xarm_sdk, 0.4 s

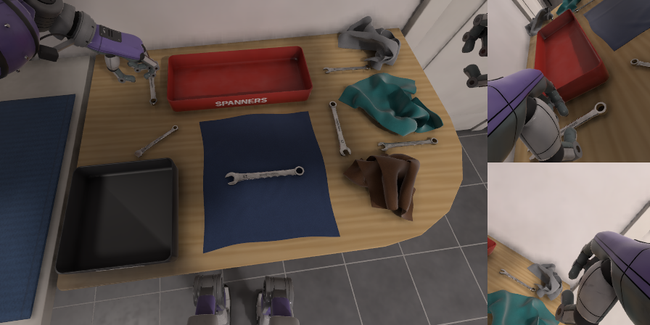R 471 -364 203, 42 4 -91, 90 9 42, 9, tips 17 30 106, 18 64 108, 6 43 75, -10 40 66. L 587 255 36, 0 -1 -100, -25 97 -1, 9, tips 17 -30 107, 18 -65 108, 6 -43 74, -10 -40 66. Base. Head 0 66. Camera 159 0 493, 41 0 -91, 0 -100 0
right.set_servo_cartesian([470.5, -363.5, 203.1, 155.0, 0.1, 95.7])
right.set_gripper_position(81)
right.move_thumb(17.5, 29.5, 106.2)
right.move_index(18.0, 64.2, 107.9)
right.move_middle(6.1, 43.2, 74.5)
right.move_ring(-9.7, 40.2, 66.2)
left.set_servo_cartesian([587.4, 255.0, 35.7, -179.4, -0.4, -165.8])
left.set_gripper_position(83)
left.move_thumb(17.5, -29.5, 106.7)
left.move_index(17.6, -64.7, 107.5)
left.move_middle(6.3, -43.1, 73.7)
left.move_ring(-10.0, -40.3, 66.3)
base.move(0.0, 0.0, 0.0)
head.move(0.0, 66.0)

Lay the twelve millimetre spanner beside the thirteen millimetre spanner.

right.set_servo_cartesian([470.4, -363.6, 203.1, 154.9, 0.0, 95.7])
right.move_thumb(17.5, 29.7, 106.1)
right.move_index(17.9, 64.3, 108.0)
right.move_middle(6.1, 43.2, 74.6)
right.move_ring(-9.8, 40.2, 66.9)
left.set_servo_cartesian([616.2, 249.7, 24.5, -180.3, 0.3, -167.3])
left.move_middle(6.3, -43.2, 73.8)
left.move_ring(-10.0, -40.3, 66.4)
base.move(-0.1, 0.0, 0.0)
head.move(0.0, 65.9)
